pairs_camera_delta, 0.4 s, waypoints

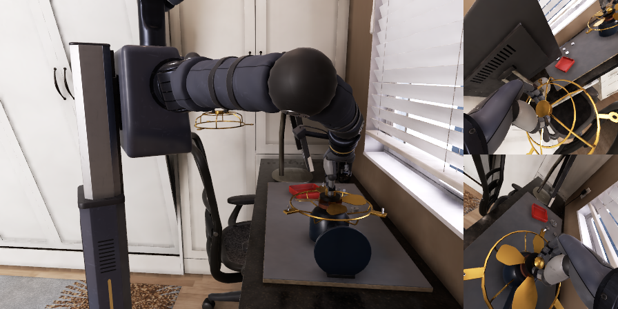R 263 94 872, 2 97 23, 19 -23 96, 11, tips 16 30 124, 16 66 125, 7 45 63, -10 43 56, -22 42 51. L -52 -184 1351, 2 97 23, -100 0 8, 33, tips 15 -24 124, 23 -71 126, 7 -72 125, -10 -43 56, -22 -42 51. Base. Camera 454, -2 -97 -23

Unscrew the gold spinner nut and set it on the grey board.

R: position x=+0 y=+0 z=+1 rotation rx=-1.0 ry=-38.1 rz=-8.7 grip=-11 thumb thumb_x=+0 thumb_y=+24 thumb_z=-9 index index_x=+4 index_y=-25 index_z=-10 middle middle_x=+0 middle_y=+0 middle_z=+0 ring ring_x=+0 ring_y=+0 ring_z=+0 little little_x=+1 little_y=-1 little_z=+0 | L: position x=+0 y=+0 z=+0 grip=-15 thumb thumb_x=+2 thumb_y=-19 thumb_z=-5 index index_x=+1 index_y=+9 index_z=-2 middle middle_x=-1 middle_y=+9 middle_z=-3 ring ring_x=+0 ring_y=+0 ring_z=+0 little little_x=+0 little_y=+0 little_z=+0 | base forward=+0 left=+0 turn_left=+0.0
